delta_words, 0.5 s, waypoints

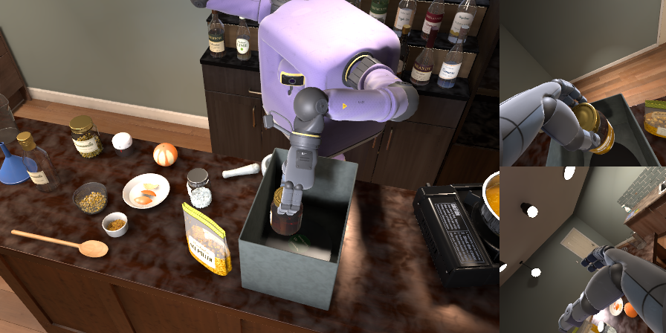R -114 478 1299, 12 -10 -99, -99 5 -13, 83, tips 17 -11 104, 26 92 107, 7 92 107. L 58 706 606, -20 98 0, 0 0 100, 51, tips 17 -7 106, 26 -74 107, 7 -74 107. Camera 988, -2 71 70, 100 3 0

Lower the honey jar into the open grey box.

R right 0 tipaway 0 L right 33 down 115 near 9 ccw 3 close 15t499474496i500519497m500510499
